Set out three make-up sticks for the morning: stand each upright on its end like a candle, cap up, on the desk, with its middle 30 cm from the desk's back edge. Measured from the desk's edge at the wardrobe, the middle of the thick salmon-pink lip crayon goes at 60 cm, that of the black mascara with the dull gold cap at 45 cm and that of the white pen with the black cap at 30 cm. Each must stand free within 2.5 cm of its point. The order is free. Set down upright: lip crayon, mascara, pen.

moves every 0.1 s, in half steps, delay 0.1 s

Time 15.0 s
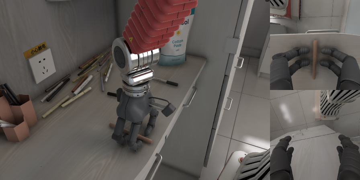C534 R633551485500600500438500421126t518426647i518574647m482574647r482426647e696526525 L496607354500600500449500414025t518521630i518479630m482479630r482521630e530484314

hold
Lt500497500i500503500m500503500r500497500
L502502499t500495500i500505500m500505500r500495500
L502504499
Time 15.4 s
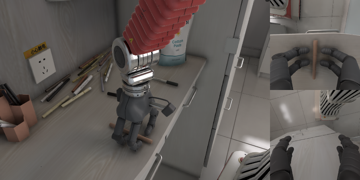C534 R633551485500600500438500421126t518426647i518574647m482574647r482426647e696526525 L496607354500600500449500414024t518520631i518480631m482480631r482520631e531485313

Lt500497500i500505500m500505500r500495500
Lt500498500i500505500m500505500r500495500
hold
L500502497t500498501i500504501m500504501r500496501
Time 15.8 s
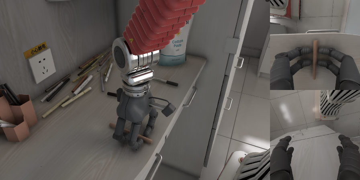C534 R633551485500600500438500421126t518426647i518574647m482574647r482426647e696526525 L496607354500600500449500414014t518515630i518486630m482486630r482514630e530485313

Lt500497501i500504501m500504501r500496501
Lt500497501i500504501m500504501r500496501
Lt500496500i500505500m500499500r500501500
Lt500500499i500502499m500502499r500498499
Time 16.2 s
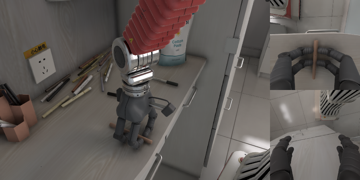C534 R633551485500600500438500421126t518426647i518574647m482574647r482426647e696526525 L496607354500600500449500414007t518512631i518489631m482488631r482512631e531485313

Lt500498498i500505497m500506497r500494497
L500500497500498500500t500496497i500507495m500509495r500491495
L502488496500496500500
L502472493500484500500m500508496r500492496
L504452489500464500500i500506497
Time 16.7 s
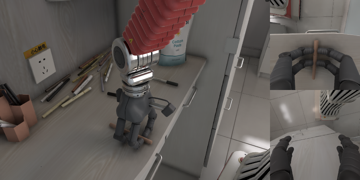C534 R633551485500600500438500421126t518426647i518574647m482574647r482426647e696526525 L496606353500600500451500413006t518512630i518490629m482489630r482511630e531484311

L506442481500444500500
L506444478500432500500
L505448476500424500500
L505454476500420500500
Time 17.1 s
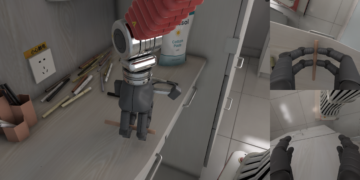C534 R633551485500600500438500421126t518426647i518574647m482574647r482426647e696526525 L497595350500600500490500401005t518512630i518491629m482489630r482511630e537480302

L502456476502418496500
L500462477503420490500
L496466478506422485500
L493468480512422479500
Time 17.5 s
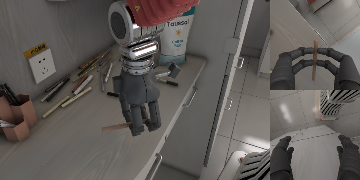C534 R633551485500600500438500421126t518426647i518574647m482574647r482426647e696526525 L498587345503600502546501411005t518512630i518491629m482489630r482511630e542481294

L491472482518428477500
L491476484522436479500
L492480486524442482500e542576449
L492482489525446484500e552610446
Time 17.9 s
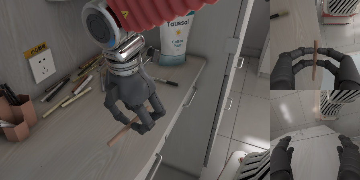C534 R633551485500600500438500421126t518426647i518574647m482574647r482426647e696526525 L496582342513597520583500445005t518512630i518491629m482489630r482511630e549491285

L489484488529448486500e555614456
L488486487533448488500e558606467
L484486489540444490500
L481488492548442491500
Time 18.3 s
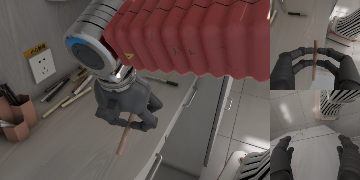C534 R633551485500600500438500421126t518426647i518574647m482574647r482426647e696526525 L493578341510588546598499480005t518512630i518491629m482489630r482511630e562514277

L477490492553442498500
L472492496557446502500
L472496499563450508500
L464500502567458512500
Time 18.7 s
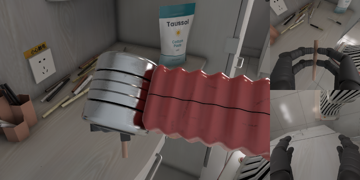C534 R633551485500600500438500421126t518426647i518574647m482574647r482426647e696526525 L488576340486564576598498520005t518512630i518491629m482489630r482511630e577535277

L456510505569468518500
L453518510570480523500
L455528514561492522500
L461536514549498518500
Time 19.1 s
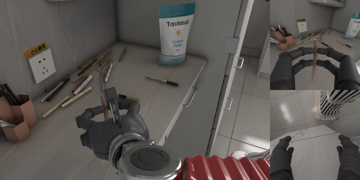C534 R633551485500600500438500421126t518426647i518574647m482574647r482426647e696526525 L478578342464518591593495537005t518512630i518491629m482489630r482511630e579557294

L473532510526498511500
L489526506511498504500
L500512500
hold
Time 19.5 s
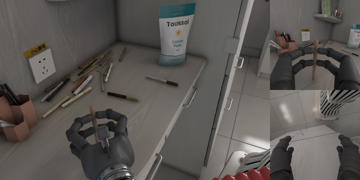C534 R633551485500600500438500421126t518426647i518574647m482574647r482426647e696526525 L473584344463499593593495537005t518512630i518491629m482489630r482511630e573561304

L499498498
hold
hold
hold
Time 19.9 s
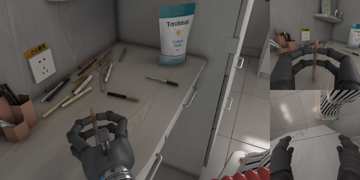C534 R633551485500600500438500421126t518426647i518574647m482574647r482426647e696526525 L473584344463500593593495537005t518512630i518491629m482489630r482511630e573560304

hold
L502498499t500498499i500504499m500506497r500493496
L503502498501500502500t500499499i500502499m500504498r500495497
L506504498502500503500i500501500
L506506498502500503500t500499500m500503499r500496498
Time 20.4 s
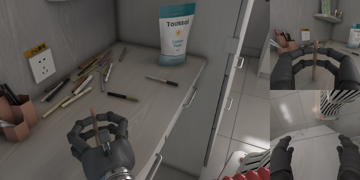C534 R633551485500600500438500421126t518426647i518574647m482574647r482426647e696526525 L474585344463499593593496537006t518512630i518490630m482489630r482511630e573561304

L504504499t500500501r500497498
L503504500503500500500i500501500m500503499
L502504499r500497499
L502504499i500499500
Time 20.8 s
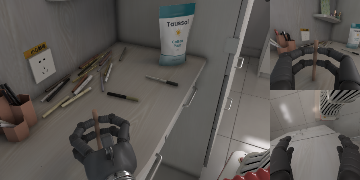C534 R633551485500600500438500421126t518426647i518574647m482574647r482426647e696526525 L474586344463497593593496537007t518513631i518490630m482489630r482511630e572561305

L500498500t500500499m500502499r500497499
hold
Li500502499r500498499
L502498499i500502499
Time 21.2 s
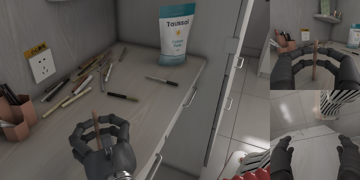C534 R633551485500600500438500421126t518426647i518574647m482574647r482426647e696526525 L474586344463497593593496537008t518513630i518489630m482488631r482511630e572561305

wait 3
Li500501500m500501500r500499500
Li500499500m500499500r500501500
Lt500501500
Lm500499500r500501500
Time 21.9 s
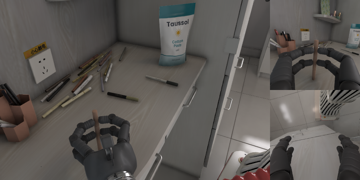C534 R633551485500600500438500421126t518426647i518574647m482574647r482426647e696526525 L474586344463497593593496537008t518514630i518489630m482487631r482513631e572561305

Lt500502500i500498500m500499500r500501500
Lt500503500i500497500m500497500r500503500
Lt500506500i500492500m500493500r500507500
Lt500509501i500489500m500490500r500510500
Lt500511501i500487501m500489500r500511500
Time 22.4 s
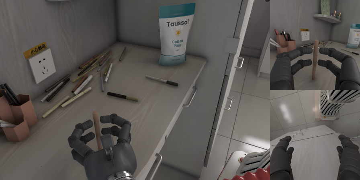C534 R633551485500600500438500421126t518426647i518574647m482574647r482426647e696526525 L474586344463497593593496537021t518520630i518483630m482482631r482518631e572561305

Lt500511501i500487501m500488500r500512500
Lt500507500
hold
L504496492
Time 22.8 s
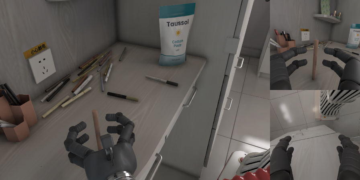C534 R633551485500600500438500421126t518426647i518574647m482574647r482426647e696526525 L474586344463497593593496537043t518530631i518471631m482470631r482529631e572561305

L510496483497502500500
L523498468492506499500
L540500457485514496500
L564500462471526492500
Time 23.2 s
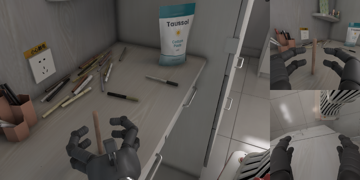C534 R633551485500600500438500421126t518426647i518574647m482574647r482426647e696526525 L479586338467503594594497533044t518530631i518470631m482470631r482530631e575559300

L583500480457538490500
L589500508448548491500
L587500532444554495500
L568502551446556501500e474438459
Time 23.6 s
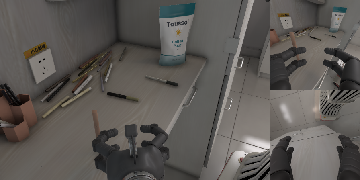C534 R633551484500600500438500421126t518426647i518574647m482574647r482426647e696526525 L497588339498537593600497503044t518530631i518470631m482470631r482530631e579549286

L553504560448558507500e450438477
L535504566452560513500
L522502569455562516500
L506504565462560519500
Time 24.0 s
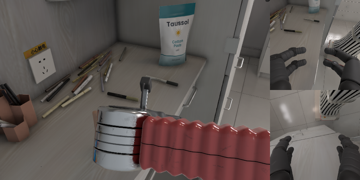C534 R633551485500600500438500421126t518426647i518574647m482574647r482426647e696526525 L506590351529568568593498462044t518530631i518470631m482470631r482530631e566538285

L498504561466558521500
L494506562471560524500e436508571
L490506563475560526500e444520579
L485508566478562527500
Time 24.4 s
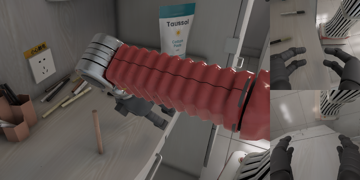C534 R633551485500600500438500421126t518426647i518574647m482574647r482426647e696526525 L505593363539585535568499427044t518530631i518470631m482470631r482530631e552538299

L479510568480564530500
L476510571485568534500
L474512572489570536500
L472510569494570535500
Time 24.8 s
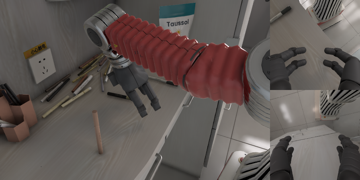C534 R633551485500600500438500421126t518426647i518574647m482574647r482426647e696526525 L500596377528596507526500403044t518530631i518470631m482470631r482530631e543540316

L469510568498570534500
L469510566501568532500
L474510559503560528500
L481512544504546522500
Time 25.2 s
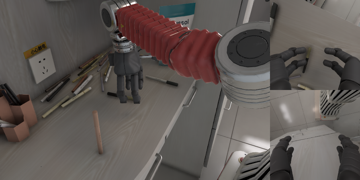C534 R633551485500600500438500421126t518426647i518574647m482574647r482426647e696526525 L493598390507600498478499402044t518530631i518470631m482470631r482530631e539540327

L488514527505528514500
L495514514503516508500
hold
hold
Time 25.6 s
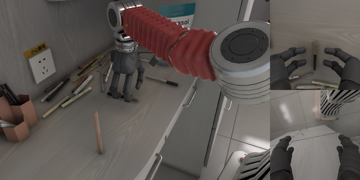C534 R633551485500600500438500421126t518426647i518574647m482574647r482426647e696526525 L491601394500600499464499407044t518530631i518470631m482470631r482530631e539541328

hold
hold
hold
hold
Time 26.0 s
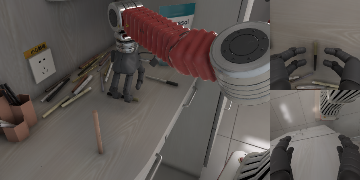C534 R633551485500600500438500421126t518426647i518574647m482574647r482426647e696526525 L491601394500600499464499407044t518530631i518470631m482470631r482530631e539541328

hold
hold
L499510498t500498500i500501500m500501500r500499500
L498520497t500494500i500504500m500505500r500496500
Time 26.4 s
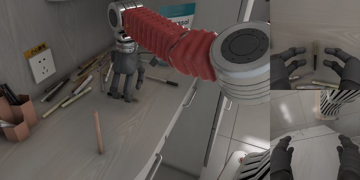C534 R633551485500600500438500421126t518426647i518574647m482574647r482426647e696526525 L490602394500600499464499407044t518530631i518470631m482470631r482530631e539541328

L499524498t500494500i500505500r500495500
L499520498i500505500m500505500r500495500
L499516498t500498500i500505500m500505500r500495500
L499510498i500505500m500505500r500495500
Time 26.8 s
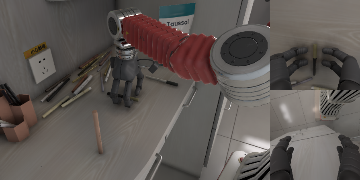C534 R633551485500600500438500421126t518426647i518574647m482574647r482426647e696526525 L490607394500600499464499407032t518524631i518476631m482475631r482525631e540543329

L500504500t500498500i500505500m500505500r500495500
Lt500498500i500505500m500505500r500495500
Lt500497500i500505500m500505500r500495500
Lt500497500i500505500m500505500r500495500
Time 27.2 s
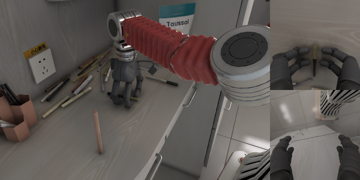C534 R633551485500600500438500421126t518426647i518574647m482574647r482426647e696526525 L490607394500600499464499407024t518522630i518481630m482481630r482519630e540543329

Lt500496500i500504500m500504500r500495500
Li500504501m500504501r500496501
Lt500496501i500504501m500504501r500496501
Lt500496501i500504501m500504501r500496501
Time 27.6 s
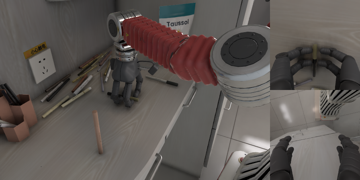C534 R633551485500600500438500421126t518426647i518574647m482574647r482426647e696526525 L490607394500600499464499407015t518518630i518486630m482486630r482514630e540543329

Lt500496500i500505500m500505500r500495500
Lt500496500i500505500m500505500r500495500
Lt500496500i500505500m500499500r500501500
L502500499t500500499i500501499m500502499r500498499
L503494498500498497500t500498498i500504497m500505497r500495497
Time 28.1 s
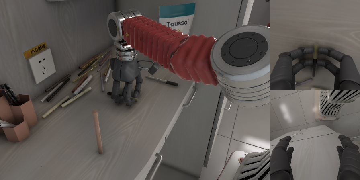C534 R633551485500600500438500421126t518426647i518574647m482574647r482426647e696526525 L490607394500600499464499407007t518513631i518490631m482488631r482512631e540543329

L504482495499492496500t500496497i500507495m500509495r500491495
L504468492498476491500r500491495
L507458490495458484500
L511462484495444474500i500506497
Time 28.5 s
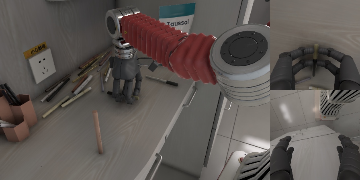C534 R633551485500600500438500421126t518426647i518574647m482574647r482426647e696526525 L491603393505600499476500403006t518513630i518491629m482490629r482511630e539542330

L511466482499436468500m500507497
L511468482504432465500
L513470480507432462500
L514474482510432463500
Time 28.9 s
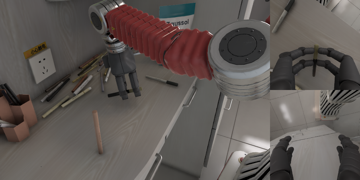C534 R633551485500600500438500421126t518426647i518574647m482574647r482426647e696526525 L494596389527596507522501402006t518513630i518491629m482490629r482511630e539542330

L512478483514432465500
L511478482519432466500
L511480482525432466500
L511480482530434470500
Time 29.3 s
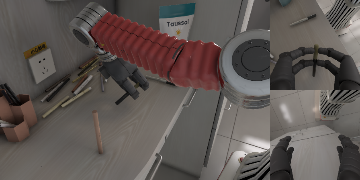C534 R633551485500600500438500421126t518426647i518574647m482574647r482426647e696526525 L496591387540585535566500425006t518513630i518491629m482490629r482511630e544545322

L510482483532436473500
L507484482536436475500
L506486481543436478500
L501488482548442481500
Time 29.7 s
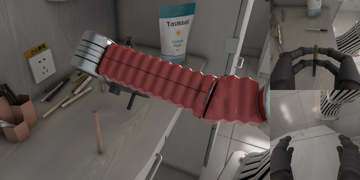C534 R633551485500600500438500421126t518426647i518574647m482574647r482426647e696526525 L498588384529564571593499463006t518513630i518491629m482490629r482511630e558553309

L496492481552444486500
L492494479556446491500t500496497i500505498r500491495
L486496475558448497500
L485498476554458502500
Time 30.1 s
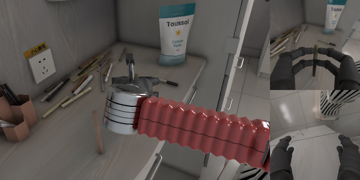C534 R633551485500600500438500421126t518426647i518574647m482574647r482426647e696526525 L496585381500531595600497501006t518513630i518491629m482490629r482511630e578566308

L484504482547466502500
L489510488532478503500
L495514494517488502500
L499508498507494502500
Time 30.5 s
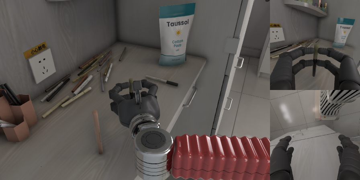C534 R633551485500600500438500421126t518426647i518574647m482574647r482426647e696526525 L492586377479502598598496522006t518513630i518491629m482490630r482511630e586573316

L500500500503498500500
hold
L500498500
Li500504499m500506498r500492496
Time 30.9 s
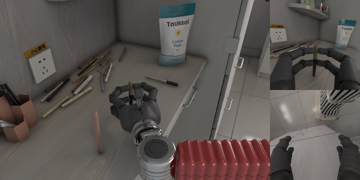C534 R633551485500600500438500421126t518426647i518574647m482574647r482426647e696526525 L492587377477500597597495523006t518513630i518491629m482490630r482511630e587574317

L500500500t500498499i500503500m500504499r500494497
L500502500498500501500i500502500m500503499
L500504500t500499500i500502500r500495498
L502506499m500503499r500496498
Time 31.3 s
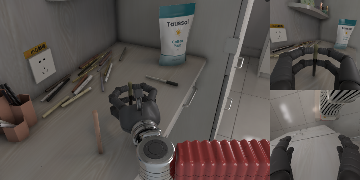C534 R633551485500600500438500421126t518426647i518574647m482574647r482426647e696526525 L492587377477501597597496523007t518513630i518490631m482489630r482511630e586574317

L502506499i500501500m500503499
L502504499t500499499i500501499m500502499
L500502500r500497498
L501504502t500500499
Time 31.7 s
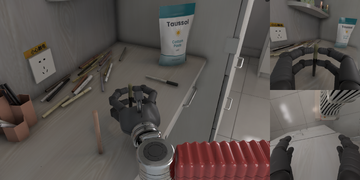C534 R633551485500600500438500421126t518426647i518574647m482574647r482426647e696526525 L492589377477501597597496523008t518514630i518490631m482488631r482511630e586574317

L502496499
L502496499
Lt500499500
Li500501500
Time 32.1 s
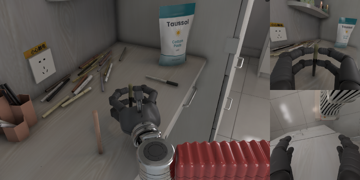C534 R633551485500600500438500421126t518426647i518574647m482574647r482426647e696526525 L492589377477501597597496523008t518514630i518490630m482488631r482511630e586574317

hold
hold
Lm500501499r500498499
Lt500500499i500501500m500501500r500499500
Lt500501500i500499500m500499500r500501500
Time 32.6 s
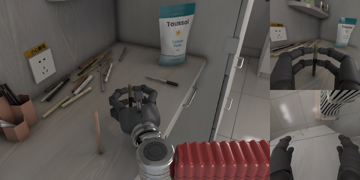C534 R633551485500600500438500421126t518426647i518574647m482574647r482426647e696526525 L492589377477501597597496523008t518514630i518490631m482488631r482512630e586574317

hold
Lt500502500i500498500m500499500r500501500
Lm500499500r500502500
Lt500505500i500496500m500496500r500504500
Lt500507501i500490500m500492500r500508500
Lt500509501i500488500m500489500r500511500
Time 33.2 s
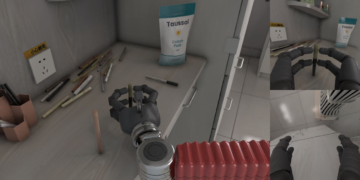C534 R633551485500600500438500421126t518426647i518574647m482574647r482426647e696526525 L492589377477501597597496523015t518518630i518487631m482485631r482515631e586574317

Lt500510501i500486500m500488500r500512500
Lt500509501i500489500m500489500r500511500
Lt500505501r500507500
L502498496497502500500
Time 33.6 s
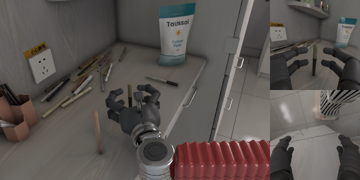C534 R633551485500600500438500421126t518426647i518574647m482574647r482426647e696526525 L492589377477501597597496523041t518529632i518472631m482472631r482528631e586574317

L505496486t500500499
L511494472489508498500
L526494451475518496500
L545494444462530496500
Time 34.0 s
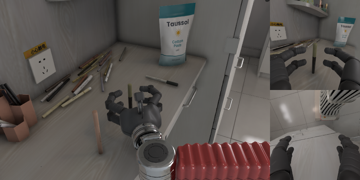C534 R633551485500600500438500421126t518426647i518574647m482574647r482426647e696526525 L494588373481507598598496519044t518530631i518470631m482470631r482530631e586571311

L571496454452544499500
L587500480448556501500
L594504505449564506500
L586506525451568512500
